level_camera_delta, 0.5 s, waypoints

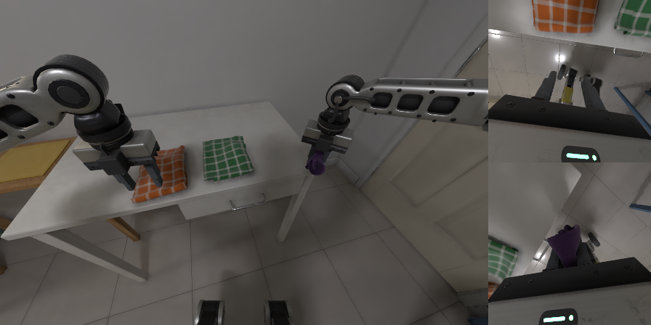R 216 349 353, 0 100 0, 88 0 -47, 21. L -223 289 226, 0 100 0, 99 0 16, 49. Base. Head 0 45. Camera 591, 0 71 71, 100 0 0

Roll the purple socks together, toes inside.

R500500500500500500498 L500500500 B479500523 E500499
